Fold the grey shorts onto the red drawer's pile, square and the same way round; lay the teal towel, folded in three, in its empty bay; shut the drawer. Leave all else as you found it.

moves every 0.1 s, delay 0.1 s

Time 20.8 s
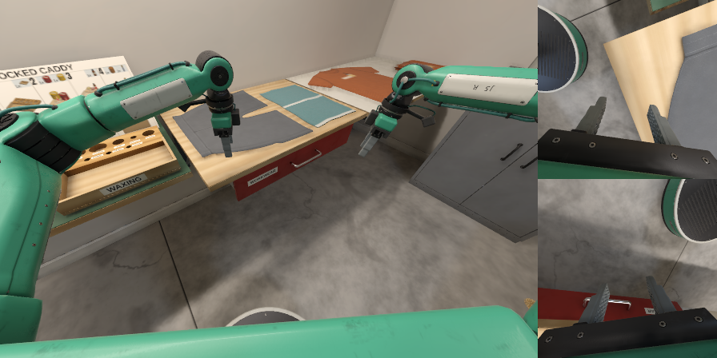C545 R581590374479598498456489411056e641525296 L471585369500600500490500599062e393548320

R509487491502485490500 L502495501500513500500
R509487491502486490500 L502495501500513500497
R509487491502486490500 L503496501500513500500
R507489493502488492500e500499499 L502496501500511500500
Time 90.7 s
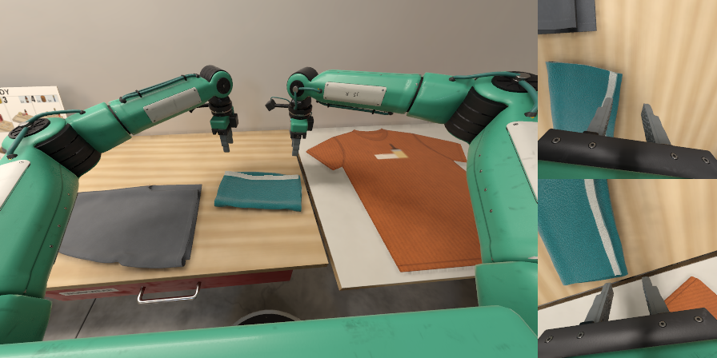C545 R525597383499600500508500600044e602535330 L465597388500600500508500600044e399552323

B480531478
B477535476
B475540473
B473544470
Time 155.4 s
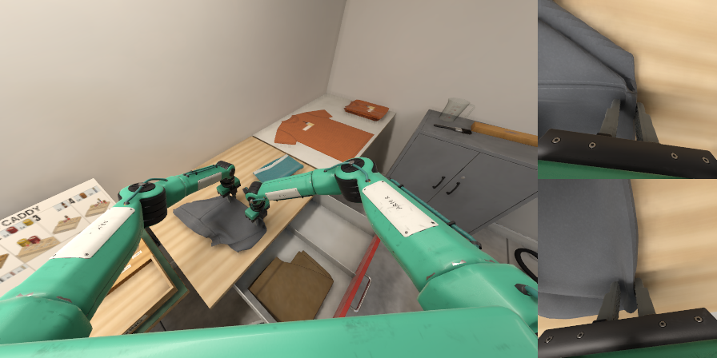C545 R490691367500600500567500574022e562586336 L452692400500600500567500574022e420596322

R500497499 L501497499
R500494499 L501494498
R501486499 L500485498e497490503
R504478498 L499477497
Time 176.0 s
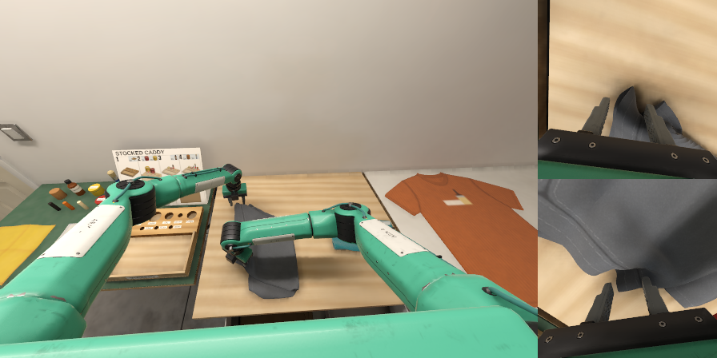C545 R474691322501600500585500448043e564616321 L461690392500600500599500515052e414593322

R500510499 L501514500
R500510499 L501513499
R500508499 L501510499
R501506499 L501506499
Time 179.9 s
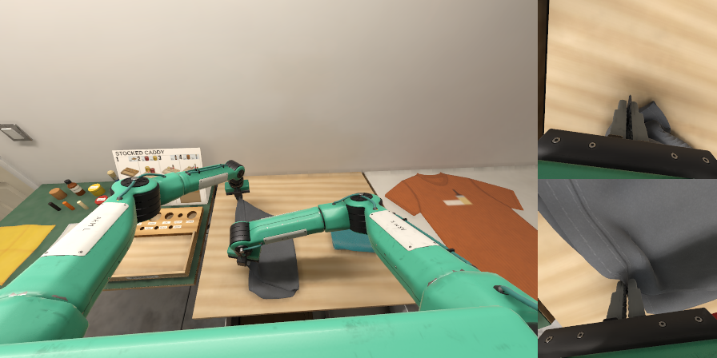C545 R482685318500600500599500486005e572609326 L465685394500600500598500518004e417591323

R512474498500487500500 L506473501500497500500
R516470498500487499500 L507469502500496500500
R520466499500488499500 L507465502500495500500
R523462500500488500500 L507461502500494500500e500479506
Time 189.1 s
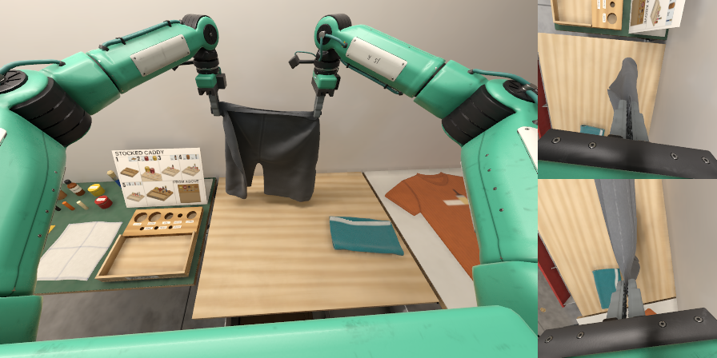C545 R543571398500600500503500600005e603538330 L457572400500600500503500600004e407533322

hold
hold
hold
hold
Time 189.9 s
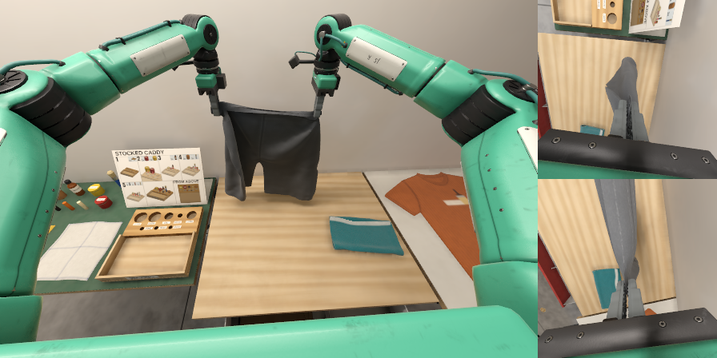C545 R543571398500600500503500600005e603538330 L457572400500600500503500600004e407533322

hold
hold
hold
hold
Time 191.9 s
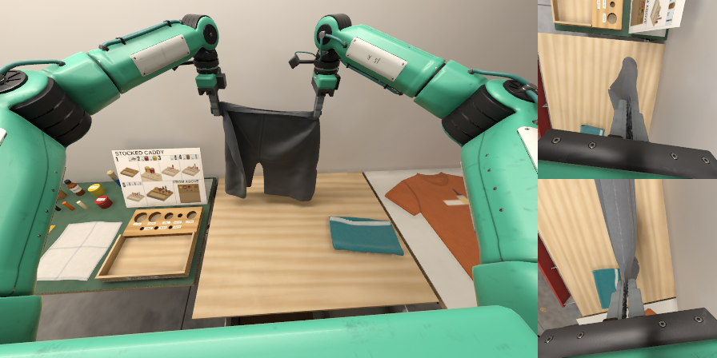C545 R543571398500600500503500600005e603538330 L457572400500600500503500600004e407533322

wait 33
R502508512 L500507512
R504515524 L503514524
R505523528 L505522526
R505526522 L504526520500500500500
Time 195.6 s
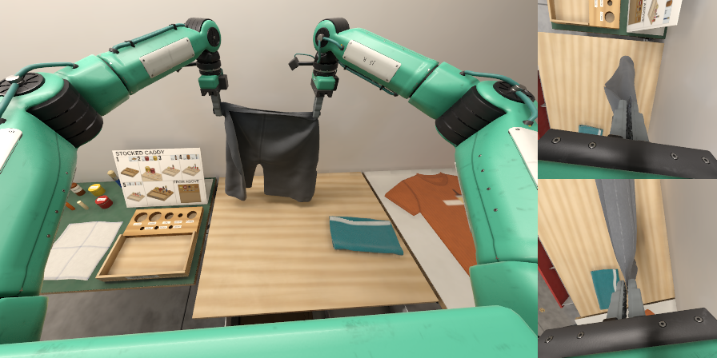C545 R543574403500600500502500600005e600539332 L458575406500600500503500600004e413535325

R502530508 L502529507e511515506
R500533495 L501532495e497515502
R500535485500500500500 L500534485
R500536480 L500536480
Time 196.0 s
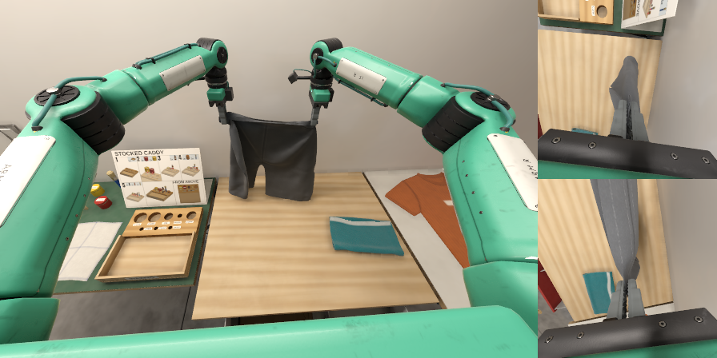C545 R544587407500600500503500600005e599545332 L460587409500600500503500600004e416540326

R501535478 L499534478
R500533477 L500532476
R500529475 L499529474e480514494
R499527472 L498527472e481509493
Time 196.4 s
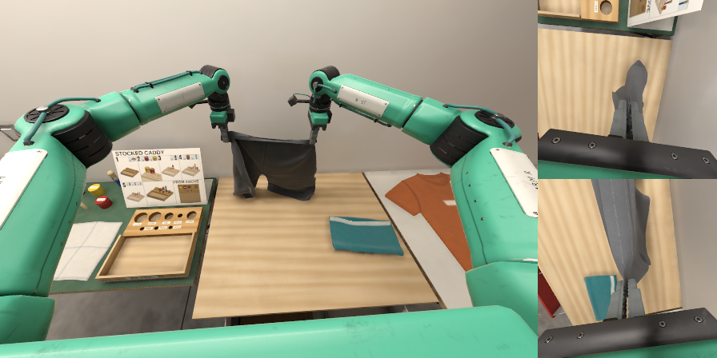C545 R544601399500600500503500600005e607553330 L460602401500600500503500600004e406548325

R498523470e514511493 L497524470e480510492
R498522470 L497521470e481510492
R498518471 L497518471
R498516473 L497515474
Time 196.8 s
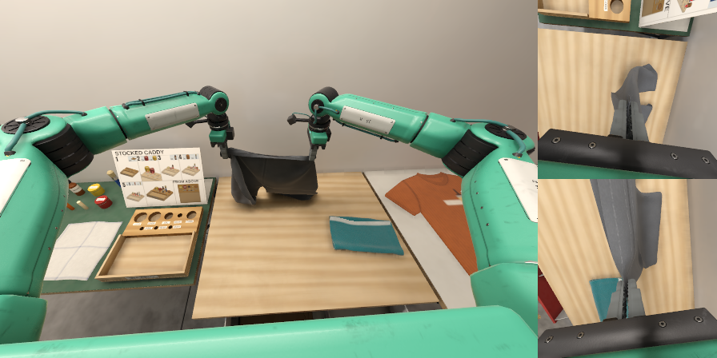C545 R544612388500600500503500600005e614557326 L459613390500600500503500600004e396551321

R499508483 L498508483
L499502493
R500499499
hold
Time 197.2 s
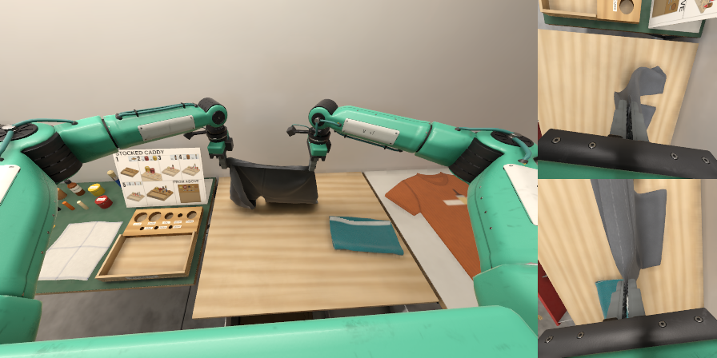C545 R543616381500600500503500600005e618559325 L459617383500600500503500600004e391553319

hold
hold
hold
hold
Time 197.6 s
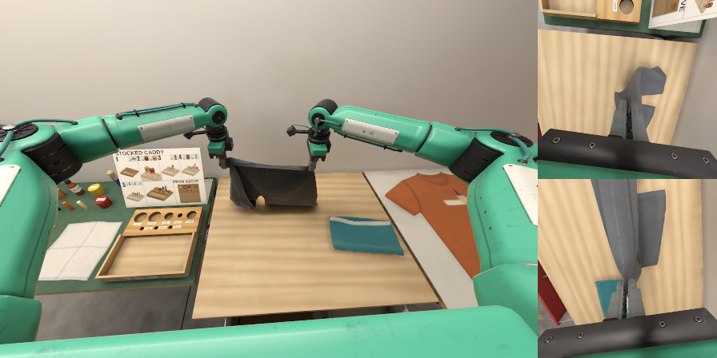C545 R543617381500600500503500600005e618559325 L459617383500600499503501600004e392553319

hold
hold
hold
hold
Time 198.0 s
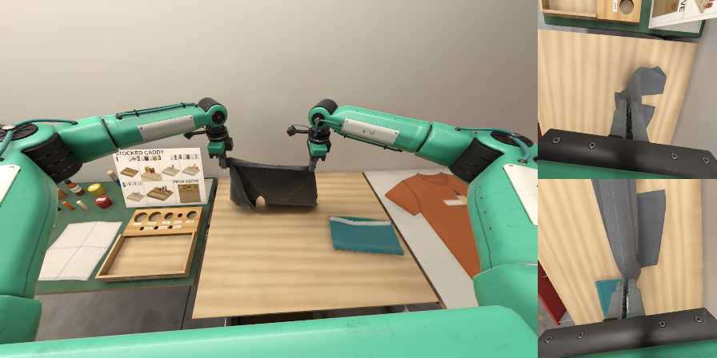C545 R543617381500600500503500600005e618559325 L459617383500600499503501600004e392553319

hold
hold
hold
hold
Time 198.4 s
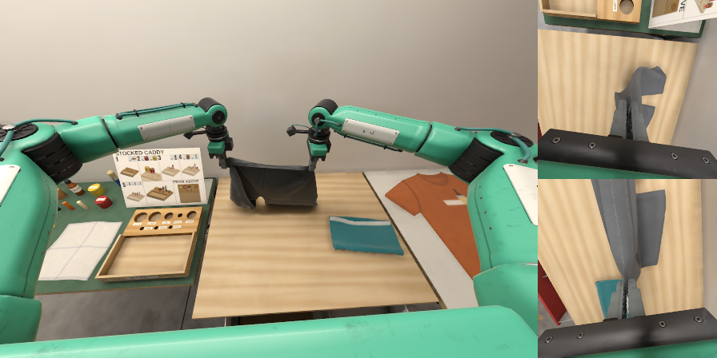C545 R543617381500600500503500600005e618559325 L459617383500600499503501600004e392553319

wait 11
R500506489 L499507489
R499514480 L499514480
R499519474 L499519474
R499520473 L498519473
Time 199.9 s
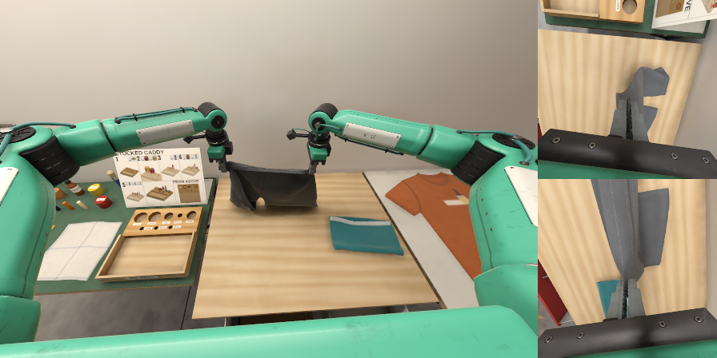C545 R543620377500600500503500600005e619561323 L459621379500600499503501600004e389554317

R499522472 L498522472
R499524471 L498523471e488509492
R499525470 L498524470e490509493
R499525469 L498525469e490511493
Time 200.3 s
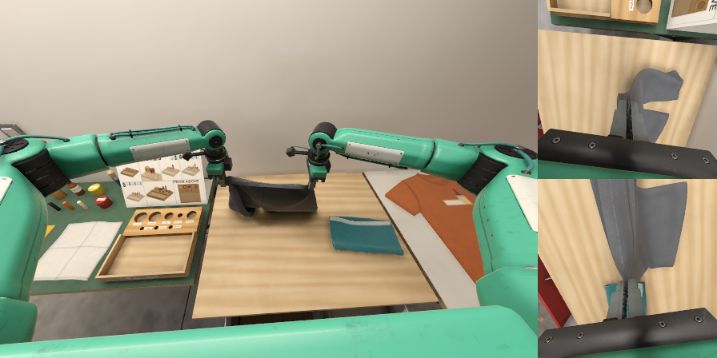C545 R542629366500600500503500600005e623565321 L458630368500600500503500600004e384558314

R499525468e506511494 L499527468e490513493
R499527467 L498527468e490514492
R499527468 L498527468e490512492
R498530467 L498529467
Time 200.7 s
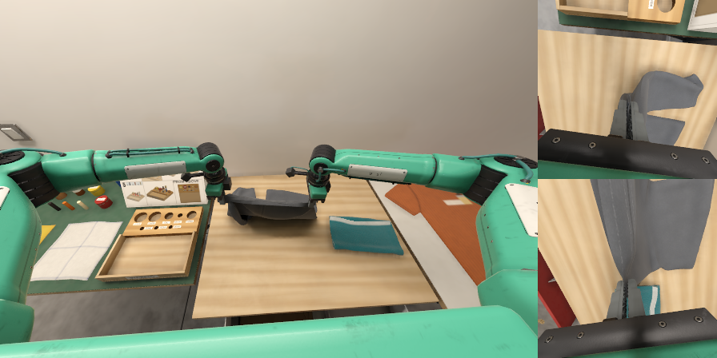C545 R542641353500600500503500600005e627570318 L458642356500600500503500600004e379563311

R498529467 L498529467
R498529467 L498529467
R499529466 L498530467
R498529467 L497530467
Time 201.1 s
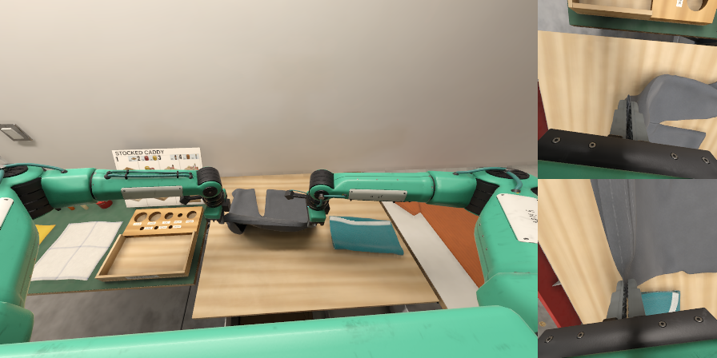C545 R541653340500600500503500600005e628577315 L457654342500600500503500600004e376569308

R498530467 L498529467
R498530468 L498529467
R499529468e497516496 L498529468e497516493
R499528468 L498529469e497516493
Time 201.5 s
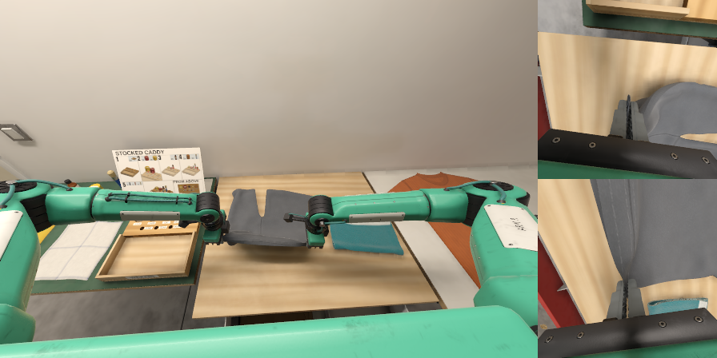C545 R540666327500600500503500600005e628585313 L456667329500600500503500600004e374577304

R499528469 L498528470e498517493
R499528470 L498528470e498519492
R498527472 L498527472e499519492
R498526472 L498526473e500519492
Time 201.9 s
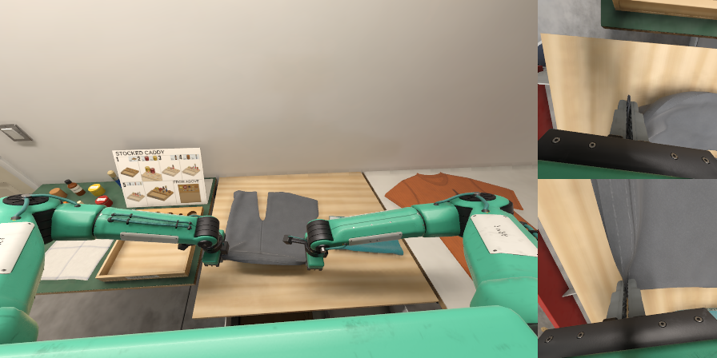C545 R540679314500600500503500600005e627593311 L456680316500600499503501600004e373585301

R499524473 L499523473e500516493
R500521473 L499521473e500515493
R500518474 L499518474501500499500e499514492
R500514475 L499515476
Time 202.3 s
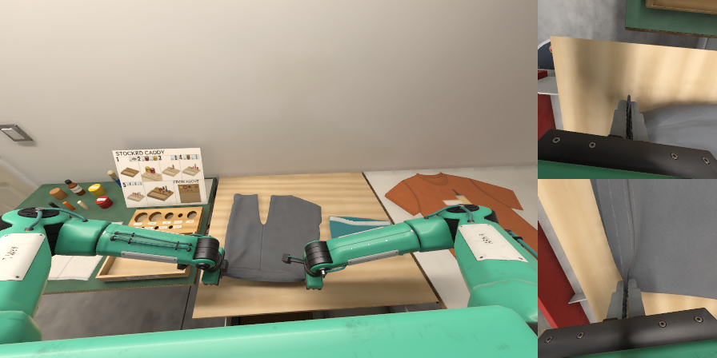C545 R539690303500600500503500600005e625601308 L455690305500600499503501600004e373592298

R499508484 L499508484
hold
R501500499
hold
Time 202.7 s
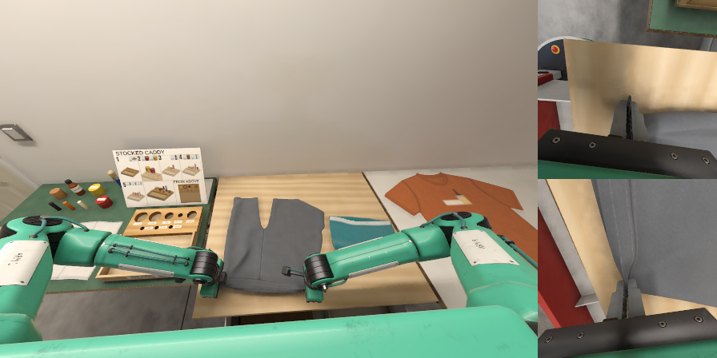C545 R539693297500600500503500600005e625605306 L455694299500600500503500600004e373596296

hold
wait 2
L500499499
R500499499501500500514
R501499497
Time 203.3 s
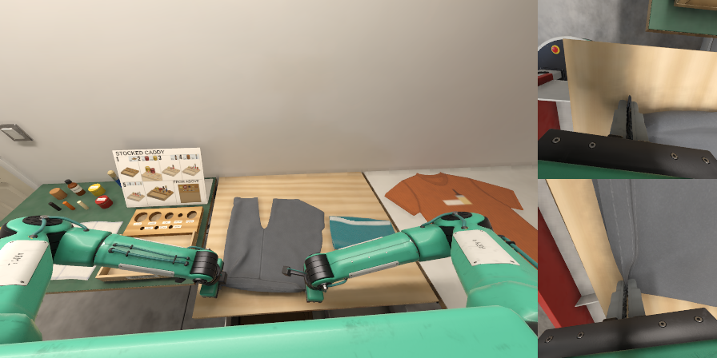C545 R539693297500600500503500600005e625605306 L455694299500600500503500600004e373596296

R501500493500500500524
R500500490
R499499486500500500504
R499498480
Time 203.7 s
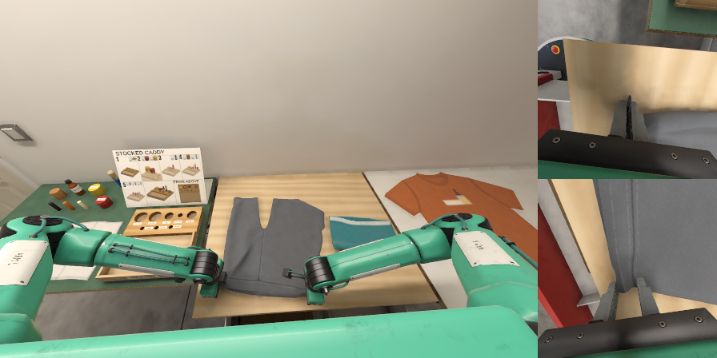C545 R539694294500600500503500600029e625605305 L455694299500600500503500600004e373595296

R500491477500500500504
R504477480
R508466492500502500504
R510466512500505500500e514476503
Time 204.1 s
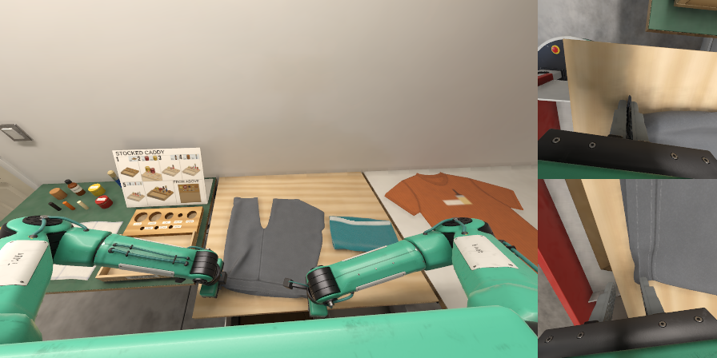C545 R540689286500600500503500600037e626606303 L455694299500600500503500600004e373595296

R511473529500507500504
R512480542500508499500
R512486546500508500500
R511493545500507500500
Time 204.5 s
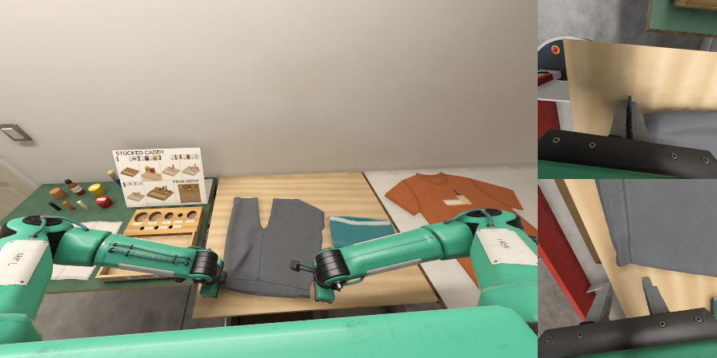C545 R544677297500600500512500599045e633596304 L455694299500600500503500600004e373595296

R511498542500507500500e504485503
R511500543500507500500
R511500544500507500500
R510501544500508500500
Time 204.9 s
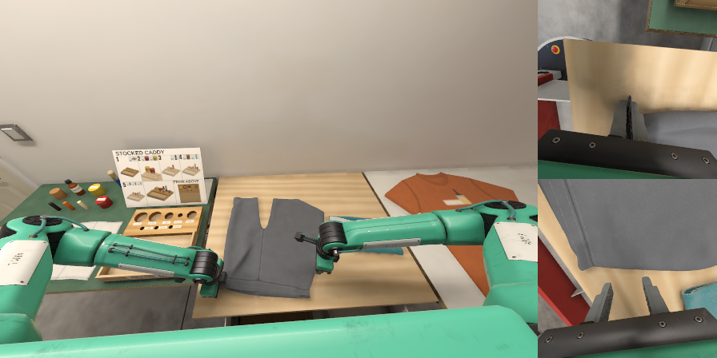C545 R549676316500600500522500597045e635589304 L455694299500600500503500600004e373595296

R510501544501508500500
R510501545501507500500
R510501545501507500500e492495510
R510501545500507500500
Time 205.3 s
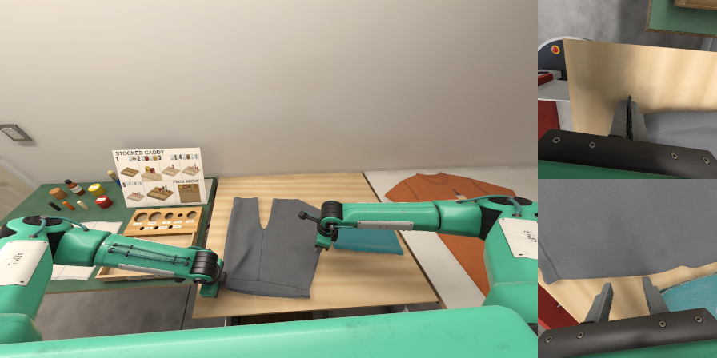C545 R553677335500600500533500594045e635587306 L455694299500600500503500600004e373595296

R510501545500507500500
R510502544501508500500
R509503543501508499500
R509504542500507499500
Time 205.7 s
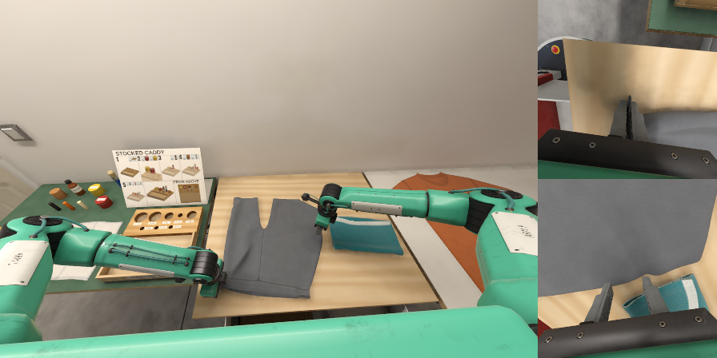C545 R558678354500600500543500590045e631587310 L455694299500600500503500600004e373596296

R509506542500506500500
R510511541501506500500
R509515541501506500500
R508518540501506500500
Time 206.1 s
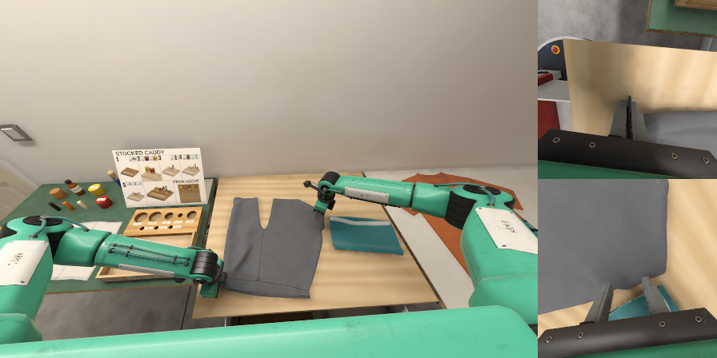C545 R562681372500600499552500586045e624589315 L455694299500600500503500600004e373596296

R507517534501505500500
R504509518
hold
R500499498
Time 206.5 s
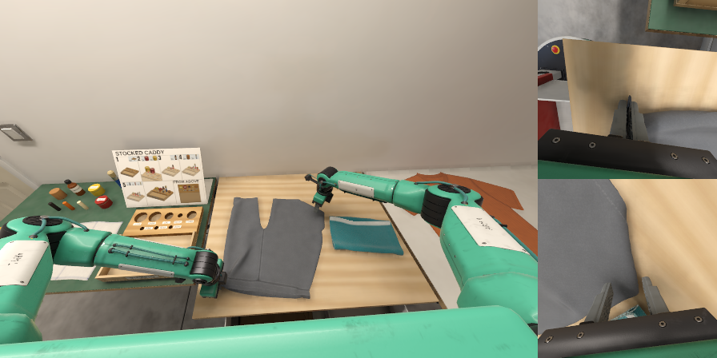C545 R565688386500600499557501582045e616593319 L455694298500600500503500600004e373596295

hold
hold
hold
R499499500
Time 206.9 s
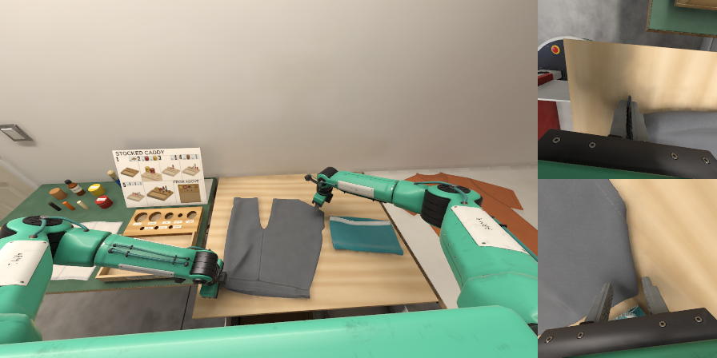C545 R564688386500600500557500582045e616593319 L455694299500600500503500600004e373596296

hold
hold
hold
R499510498
R499521498
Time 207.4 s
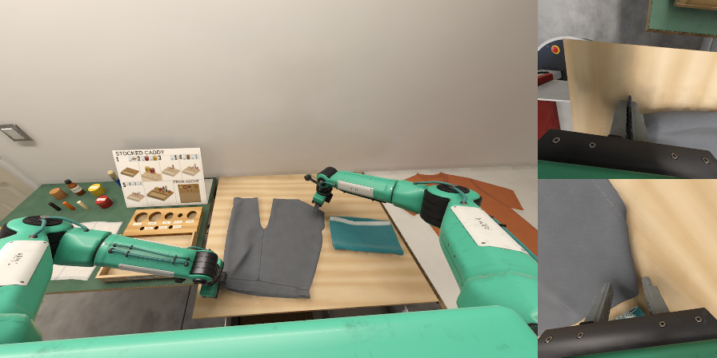C545 R564688386500600500557500582045e616593319 L455694299500600500503500600004e373596296

R499522497
R499513499
R500507499
R500503499
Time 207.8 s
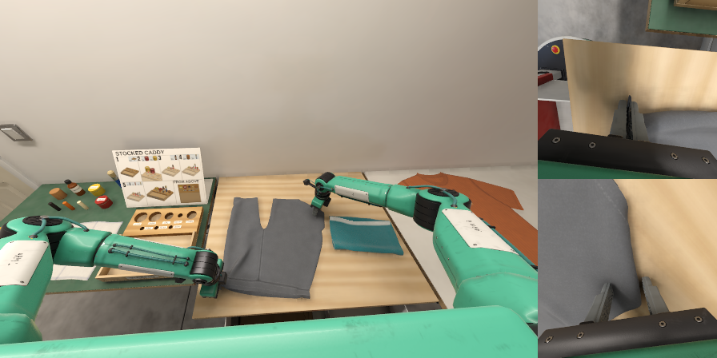C545 R564695386500600500557500582045e613597319 L455694299500600500503500600004e373596296

hold
R500500498500500500494
R499500497
R499500497500500500494e497498503
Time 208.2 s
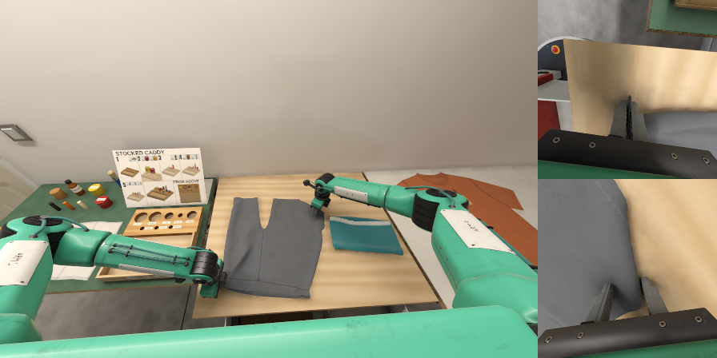C545 R564696386500600500557500582039e612598319 L455694299500600500503500600004e373596296

R498500496
R498500496500500499493
R498500495
R498500496500500500494
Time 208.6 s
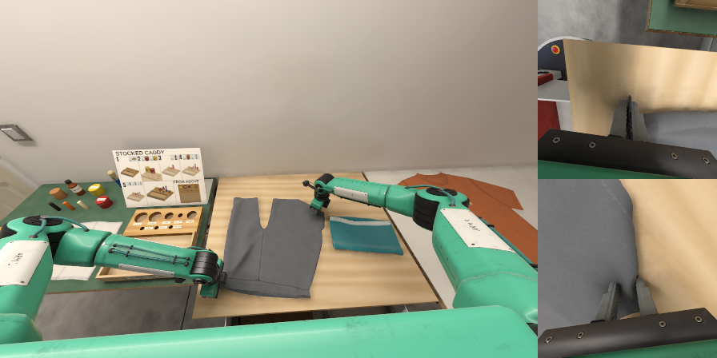C545 R563696385500600500557500582026e613597319 L455694299500600500503500600004e373596296

R498500496
R498500496500500500494
R498500495
R498500496500500500495
